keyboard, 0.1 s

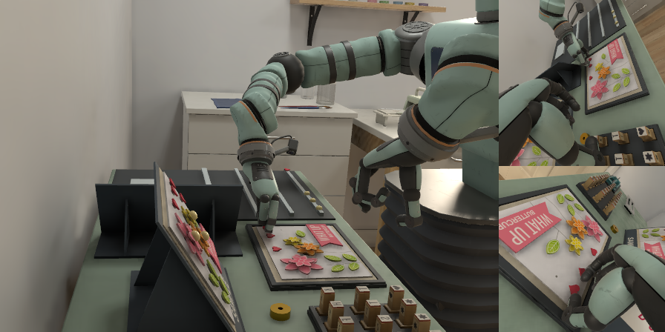R 45 340 851, 0 100 0, 16 0 -99, 12, tips 14 22 90, 14 56 91, 5 37 55. L 169 218 594, 0 100 0, 61 0 -79, 25, tips 13 -13 91, 13 -65 92, 6 -36 63. Base. Camera 1152, 1 26 97, 100 -5 0

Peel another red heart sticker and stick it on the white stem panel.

R> d2 r1 s5 k2 index 0 -2 0 middle 0 0 3
